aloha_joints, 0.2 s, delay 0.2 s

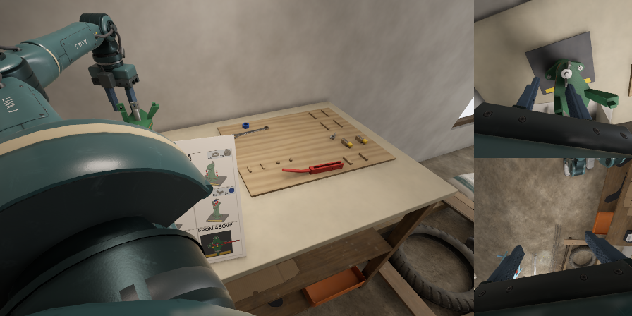R joints -4 119 19 109 122 -93 26, 357 -382 368, 0 0 -100, 0 100 0, 110. L joints 75 105 -74 56 -88 94 -4, 172 770 229, 0 -1 -100, 71 -71 0, 47. Torso joints 419. Base. Head 54 40. Camera 79 69 557, 45 62 -64, 81 -58 0
[1.314, 1.838, -1.286, 0.977, -1.533, 1.645, -0.064, 0.42, -0.072, 2.079, 0.339, 1.897, 2.131, -1.626, 0.448, 1.00, 0.419, 0.000, 0.000, 0.000, 0.949, 0.700]

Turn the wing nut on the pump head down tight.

[1.309, 1.835, -1.285, 0.956, -1.530, 1.646, -0.083, 0.42, -0.070, 2.079, 0.340, 1.899, 2.132, -1.627, 0.450, 1.00, 0.419, 0.000, 0.000, 0.000, 0.947, 0.700]
